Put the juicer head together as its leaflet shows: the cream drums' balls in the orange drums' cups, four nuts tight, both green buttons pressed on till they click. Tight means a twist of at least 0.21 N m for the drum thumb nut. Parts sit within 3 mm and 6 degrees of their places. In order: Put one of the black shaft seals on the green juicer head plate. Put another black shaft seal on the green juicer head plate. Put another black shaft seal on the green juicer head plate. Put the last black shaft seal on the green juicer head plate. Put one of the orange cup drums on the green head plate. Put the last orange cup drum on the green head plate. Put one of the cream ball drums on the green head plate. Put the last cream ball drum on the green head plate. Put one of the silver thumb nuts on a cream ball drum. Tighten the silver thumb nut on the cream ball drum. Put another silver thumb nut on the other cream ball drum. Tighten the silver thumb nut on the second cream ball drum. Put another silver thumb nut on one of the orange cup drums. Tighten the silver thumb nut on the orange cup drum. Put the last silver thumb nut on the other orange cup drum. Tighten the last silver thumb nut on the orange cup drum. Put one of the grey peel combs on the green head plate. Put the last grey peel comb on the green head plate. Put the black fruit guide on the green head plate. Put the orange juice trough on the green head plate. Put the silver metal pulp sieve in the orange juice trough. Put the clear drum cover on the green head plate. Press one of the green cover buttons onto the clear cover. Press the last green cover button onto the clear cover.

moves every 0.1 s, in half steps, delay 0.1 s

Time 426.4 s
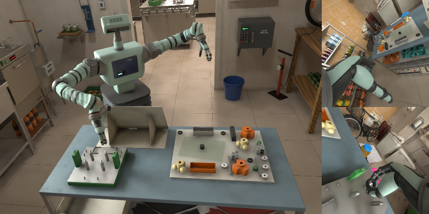C532 R407707512501600501527500404025t512520604i520557605m505558605e342659581 L558670670500600500452500588081t513510603i518411604m503411605e530657755

R450520512500504500500
R432528517500504500500
R423534519500506500500
R428534516
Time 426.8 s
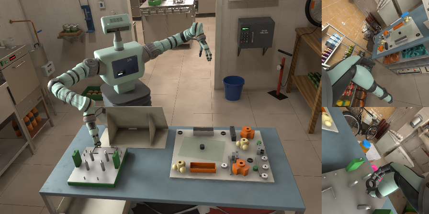C532 R398712514501600500525500403025t512520604i520557605m505558605e334660584 L558670670500600500452500588081t513510603i518411604m503411605e530657755

R440532513500504500500
R459528511
R475522507502502501500
R488514505502502501500
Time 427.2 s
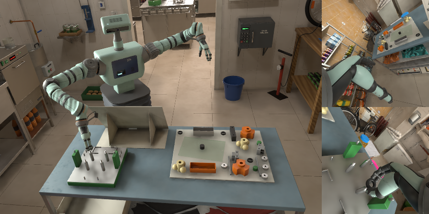C532 R384720517501600500522500402025t512520604i520557605m505558605e325661589 L558670670500600500452500588081t513510603i518411604m503411605e530657755

R495506503
hold
hold
hold
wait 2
